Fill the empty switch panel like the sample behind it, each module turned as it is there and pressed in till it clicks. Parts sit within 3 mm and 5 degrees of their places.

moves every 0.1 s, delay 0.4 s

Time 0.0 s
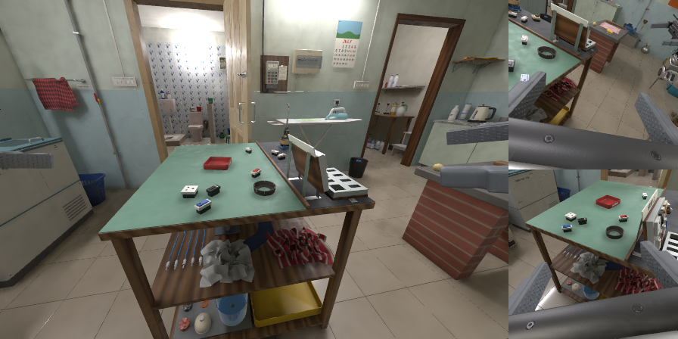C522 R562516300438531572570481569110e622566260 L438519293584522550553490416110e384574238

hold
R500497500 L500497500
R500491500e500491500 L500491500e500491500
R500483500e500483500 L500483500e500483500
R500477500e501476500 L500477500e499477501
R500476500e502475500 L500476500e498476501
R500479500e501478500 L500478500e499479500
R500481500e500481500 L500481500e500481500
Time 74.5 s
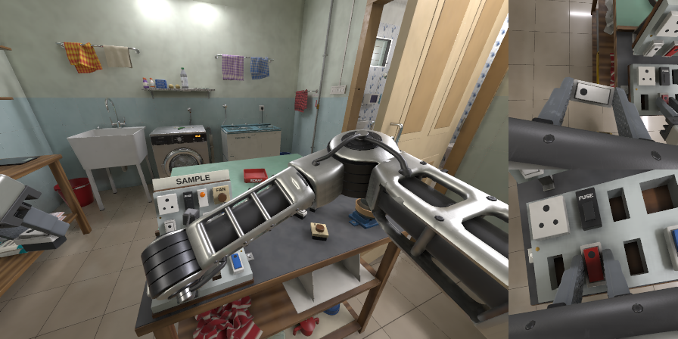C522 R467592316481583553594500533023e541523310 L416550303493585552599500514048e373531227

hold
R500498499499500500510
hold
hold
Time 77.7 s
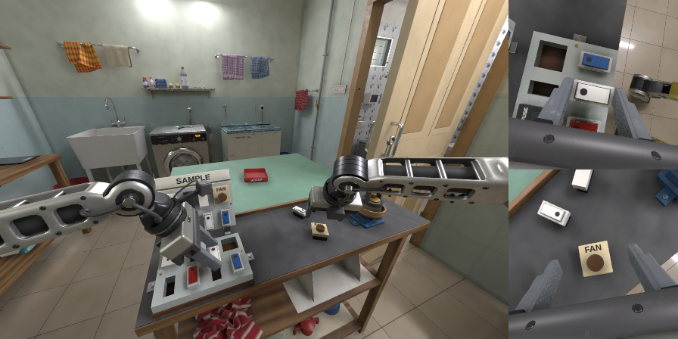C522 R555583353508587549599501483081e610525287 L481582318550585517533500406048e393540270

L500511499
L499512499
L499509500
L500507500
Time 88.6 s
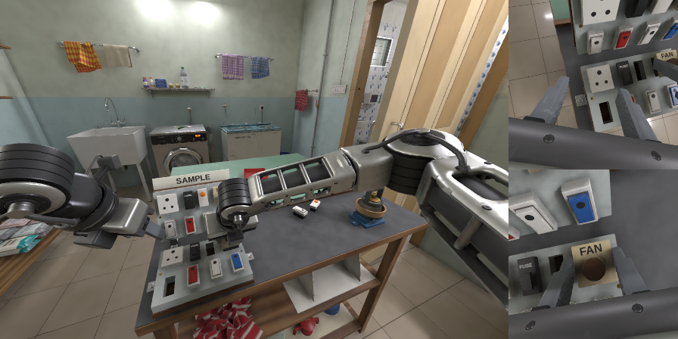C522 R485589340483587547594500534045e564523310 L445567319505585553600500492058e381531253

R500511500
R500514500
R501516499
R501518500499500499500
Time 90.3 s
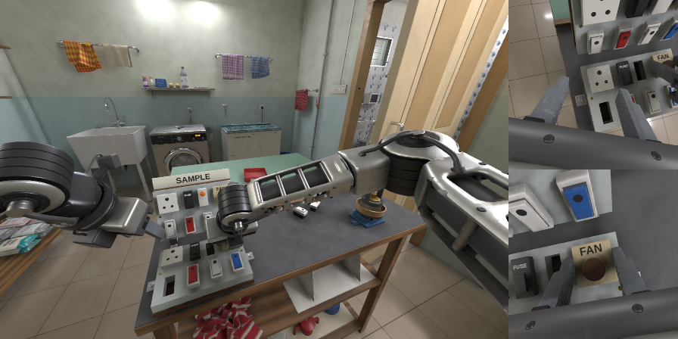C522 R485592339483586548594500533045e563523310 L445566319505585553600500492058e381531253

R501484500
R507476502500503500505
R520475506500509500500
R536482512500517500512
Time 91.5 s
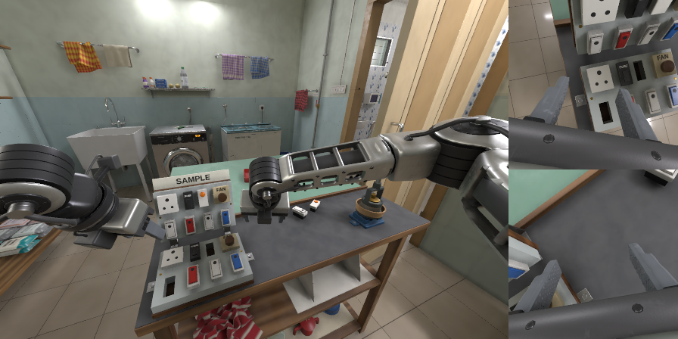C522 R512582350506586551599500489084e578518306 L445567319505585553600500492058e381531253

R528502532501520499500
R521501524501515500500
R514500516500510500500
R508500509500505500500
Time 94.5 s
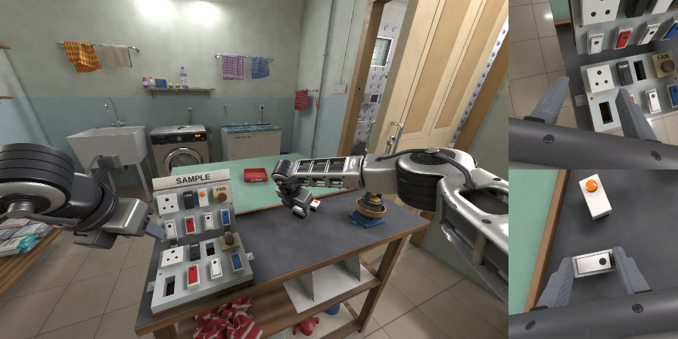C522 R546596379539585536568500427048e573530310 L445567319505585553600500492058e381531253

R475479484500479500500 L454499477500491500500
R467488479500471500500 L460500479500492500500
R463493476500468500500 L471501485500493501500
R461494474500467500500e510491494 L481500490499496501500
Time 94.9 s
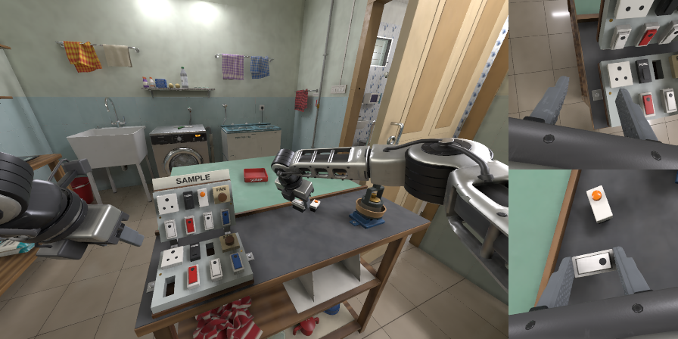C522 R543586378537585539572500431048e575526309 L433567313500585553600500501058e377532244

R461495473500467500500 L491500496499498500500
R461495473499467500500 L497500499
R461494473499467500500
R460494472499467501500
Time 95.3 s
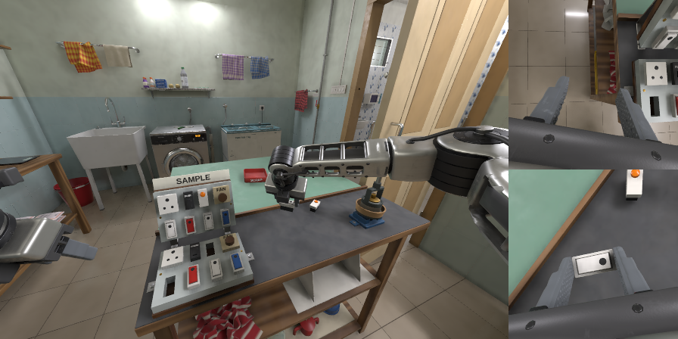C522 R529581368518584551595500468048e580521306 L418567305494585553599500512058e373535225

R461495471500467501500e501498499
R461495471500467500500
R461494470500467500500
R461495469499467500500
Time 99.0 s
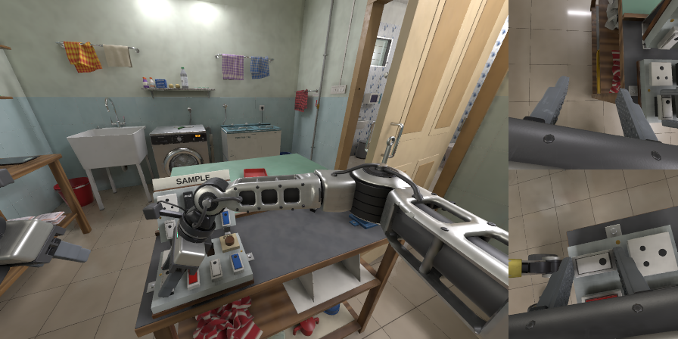C522 R455590309449584482467500594048e554538313 L416567304493585552599500513058e373535223

R500507499
R500512499
R500516499
R500520499
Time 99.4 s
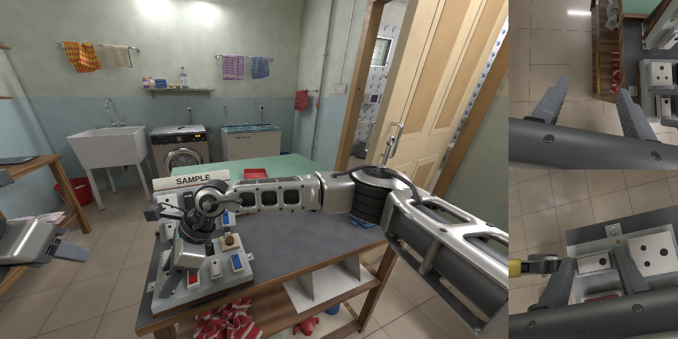C522 R455591309449584482467500594048e554538313 L416567304493585552599500513058e372535223

R500519500 L499501501
R500516500500500498500
hold
hold
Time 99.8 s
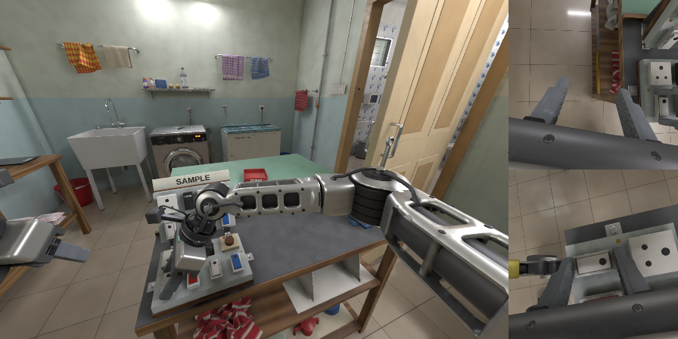C522 R455593310448584483467499594049e554539313 L416567304493585553599500513058e372535223

R500510500
R500504500
R500501500
R500499500
R500498500
hold
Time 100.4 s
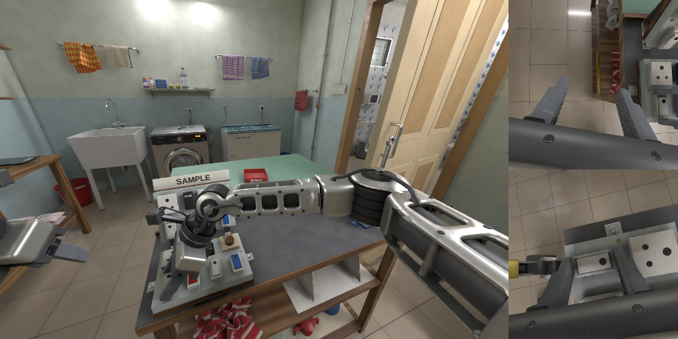C522 R455593310449584483467499594048e554540313 L416567304493585552599500513058e372535223

hold
R500498500499500500510
hold
R501500500500500499500
hold
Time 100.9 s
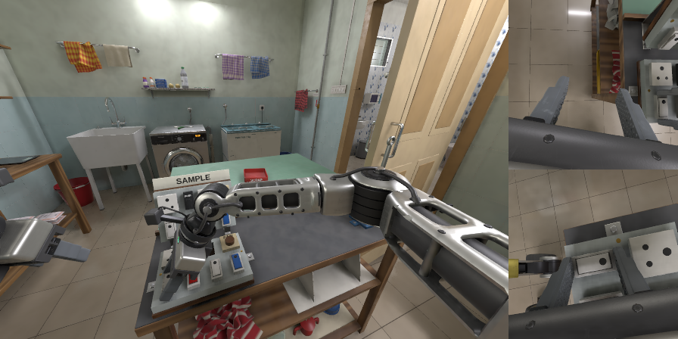C522 R455593309449584483467499594048e554539312 L416567304493585552599500513058e373535223

R500495499
R501483499e500489500
R506475505500504500500e509481499
R516475514500511500500e518482499
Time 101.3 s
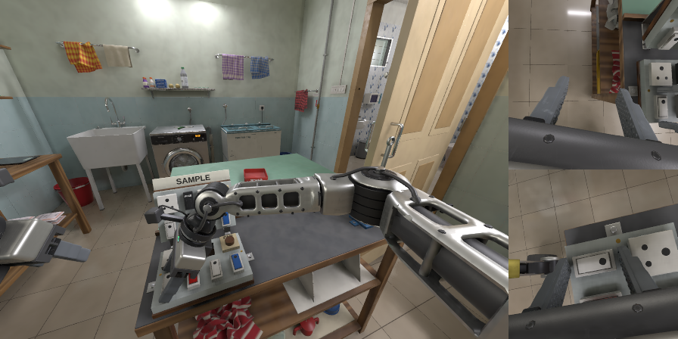C522 R455592309449584483467500595058e554539313 L416567304493585552599500513058e373535223

R528483524500520500500e532484497
R538491533500529500500
R545499538499533500500
R547500540500534500500
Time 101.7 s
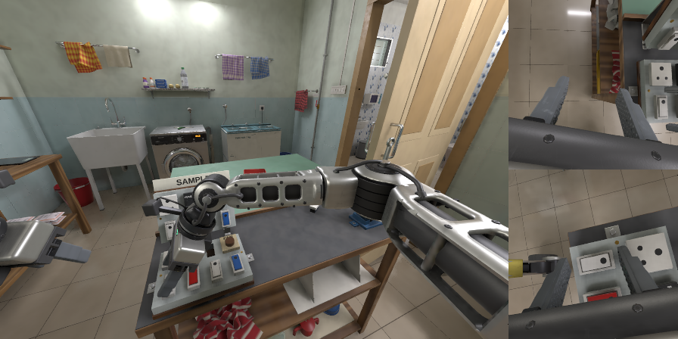C522 R456586310449585484470499595058e556534312 L416567304493585552599500513058e373535223

R548501539500534500500
R548502539500534500500
R548502539500534500500
R549502539500534500500e522494489
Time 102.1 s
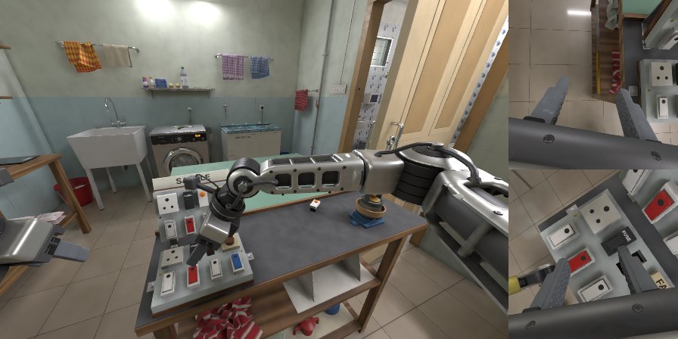C522 R472581323447584505509500600058e572528310 L416567304493585552599500513058e373535223

R550501538500534500500
R550501538500534500500
R550502537500534500500
R551502537500534500500
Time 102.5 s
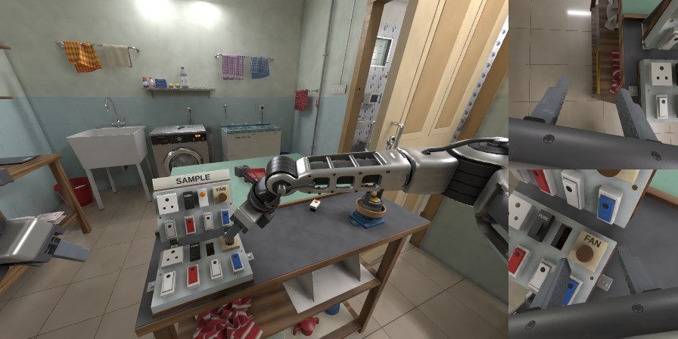C522 R490581338454584528551500586058e586525305 L416567304493585552599500513058e373535223

R551502536500534499500e503499498
R551502535501534499500e497497501
R550501535501534499500
R551501534500534500500
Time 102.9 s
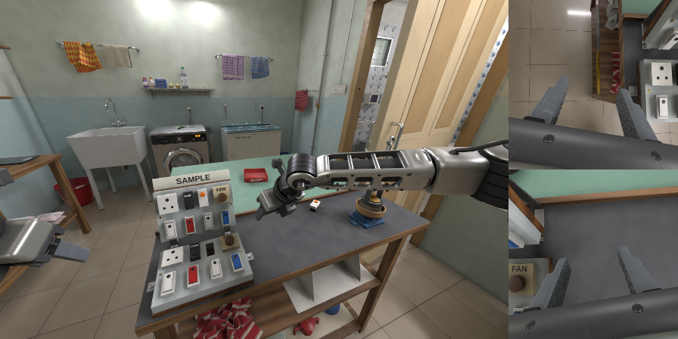C522 R515582357476584549590500543058e593525301 L416567304493585552599500513058e373535223

R548501532500532500500
R543501528501529500500
R534501522501524500500
R525501516500517499500
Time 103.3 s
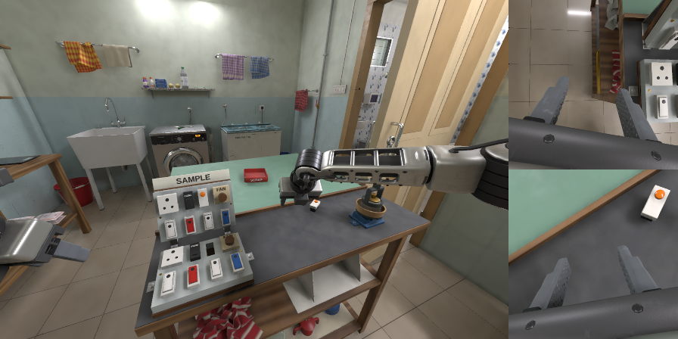C522 R538582373504584554600500493058e593524301 L416567304493585552599500513058e373535223

R516500511500511499500
R511500507500507500500
R506500504500504500500
hold
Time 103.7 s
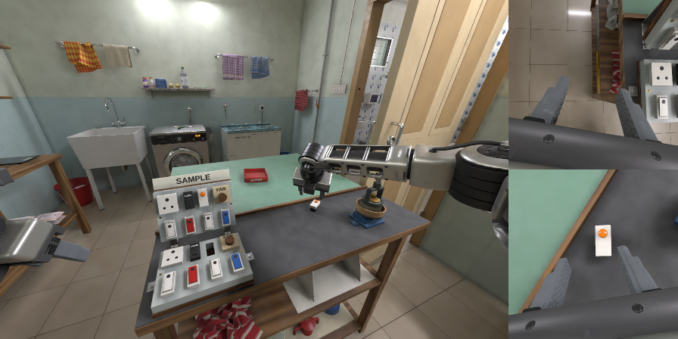C522 R557583385527584548587500451058e588527304 L416567304493585552599500513058e373535223

hold
hold
R501512502500501500489
R501522503501501500486
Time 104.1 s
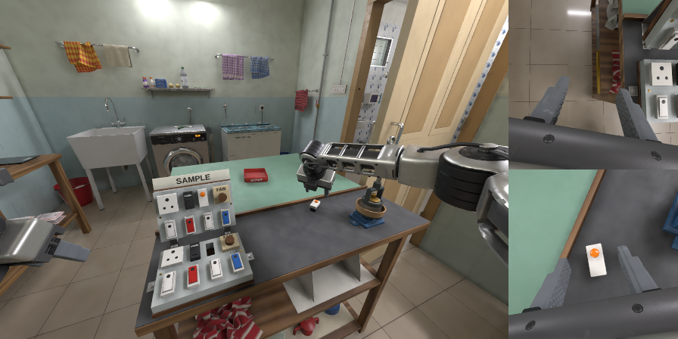C522 R562583388532584544580500441058e585527306 L416567304493585552599500513058e373535223

R501524503
R501519502500500500500e496504502
R501516502e496504502
R500512501
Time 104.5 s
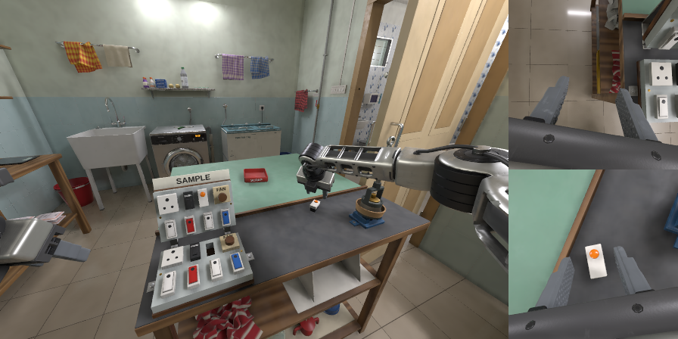C522 R563585389533584543580500440050e585528306 L416567304493585552599500513058e373535223

R501508500
hold
hold
R500500500500500500460
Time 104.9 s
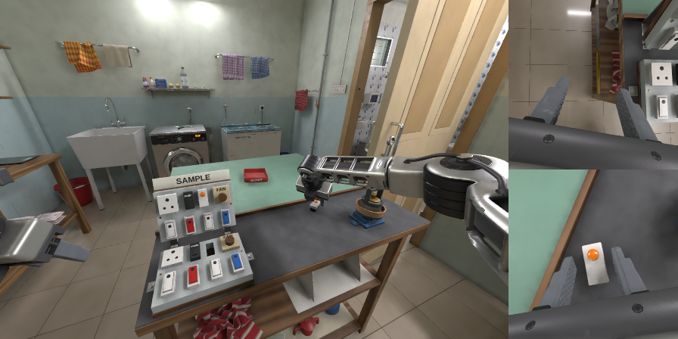C522 R563595390534584544579500439044e583532307 L416567304493585552599500513058e373535223

R500500500500500500460
R500500500500500500460
R500500500500500500490
R500500500500500500490
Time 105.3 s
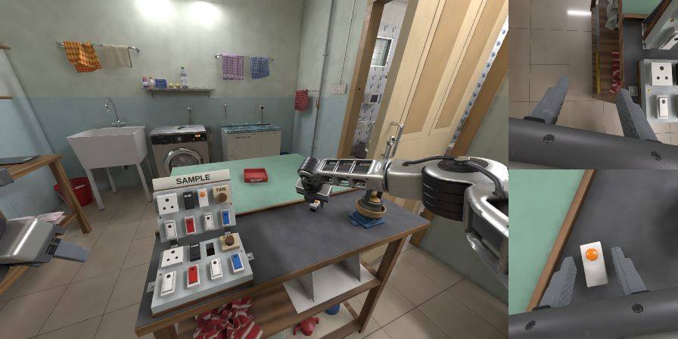C522 R563596390534583544579500439044e583533307 L416567304493585552599500513058e373535223

R500500500500500500490
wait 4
R500489500
R498478499
R491470492500498500500
R482470484500494500500
R470478474500489500500
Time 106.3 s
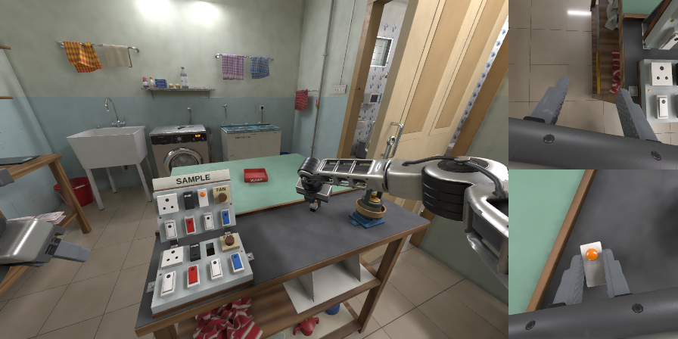C522 R563596390534583544579500439023e583533307 L416567304493585552599500513058e373535223

R460488465499486500500
R455493460499484500500
R454495459500483501500e503490496
R454495460500484501500e498489498
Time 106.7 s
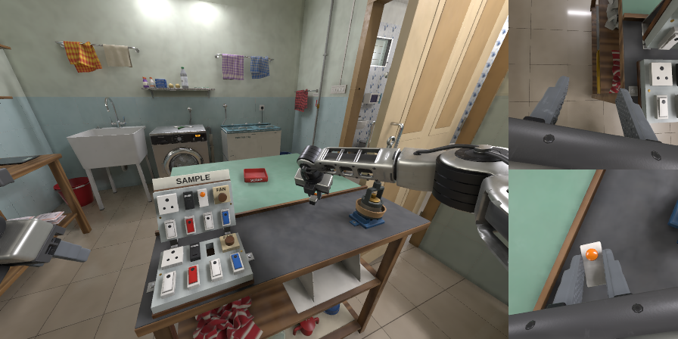C522 R559585386532583545582500443023e586527305 L416567304493585552599500513058e373535223

R452495461499484500500
R449495464499483500500
R448495467500483500500
R446495471500484500500
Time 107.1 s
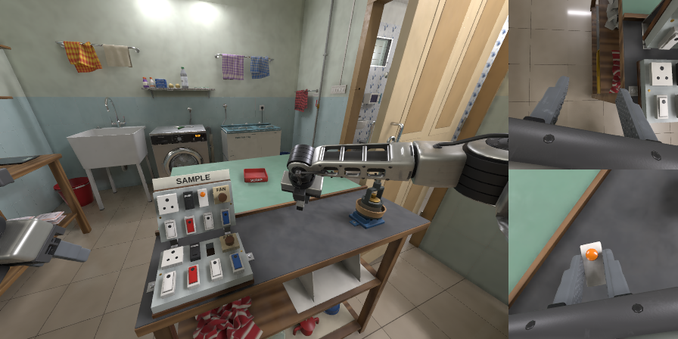C522 R540580370520583551593500464023e589522303 L416567304493585552599500513058e373535223

R443494475499484500500e468493509
R442494477499484500500e464493508
R442494478500484501500e463494506
R443495477500483501500e463496504
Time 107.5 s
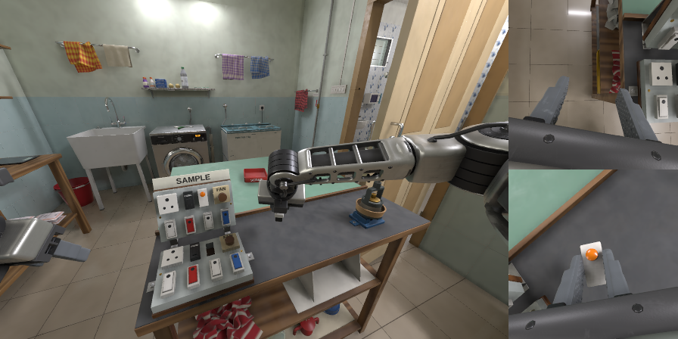C522 R521578356508584554599500485023e583519305 L416567304493585552599500513058e373535223

R445496478500484500500e463498503
R455504483500487500500e468502502
R468514488500491500500
R483519494500495501500
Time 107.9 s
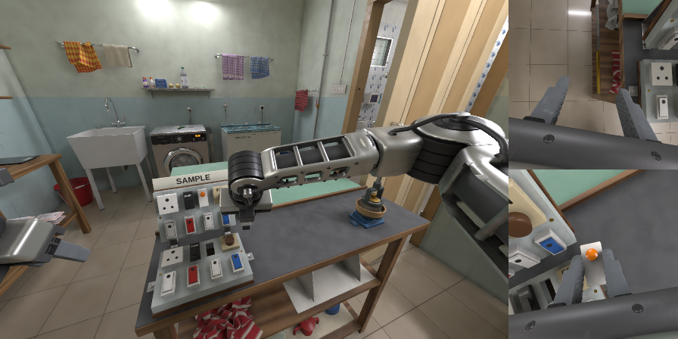C522 R493575343493584554599500512023e568517308 L416567304493585552599500513058e373535223

R495518498
R500510500
R501503500
hold
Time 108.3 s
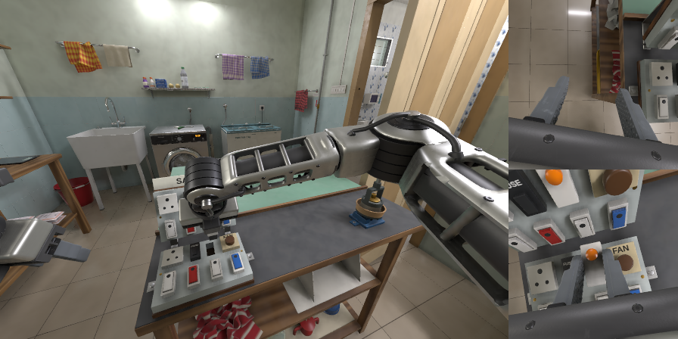C522 R473577336483584552595500531023e553517309 L416567304493585552599500513058e373535223

hold
hold
R500505500
R500509499500500499500
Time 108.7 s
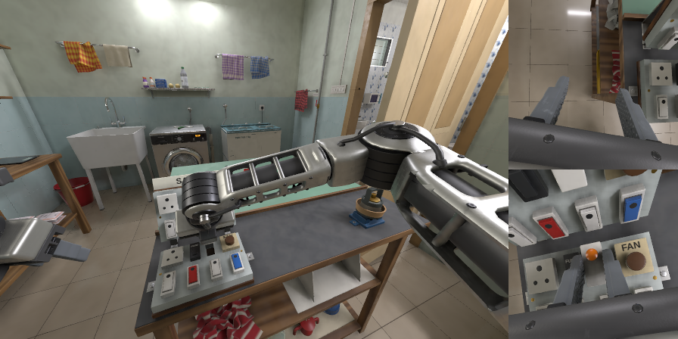C522 R472582335482584551594500533023e552520310 L416567304493585552599500513058e373535223

R500510499
R500509500
R500507500
R500506500
R500505500
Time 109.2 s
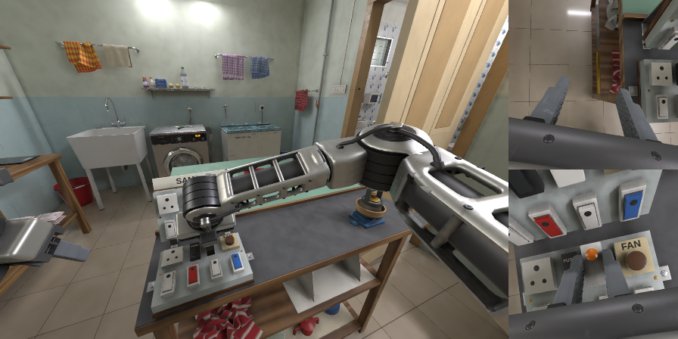C522 R472584335482584551594500533023e552521310 L416567304493585552599500513058e373535223

R500506500
R500507500
R500508500
hold
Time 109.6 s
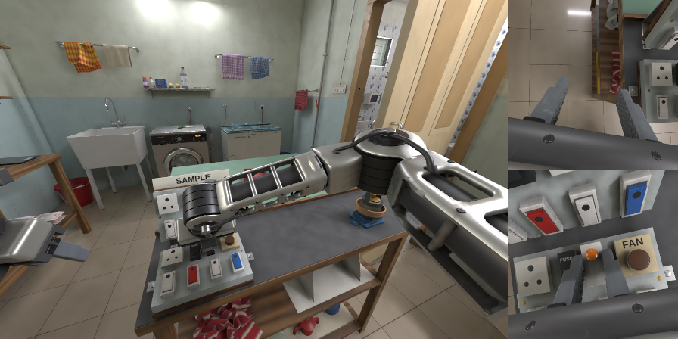C522 R472587335483584551595499533023e551523311 L416567304493585552599500513058e373535223

hold
hold
hold
R500508500
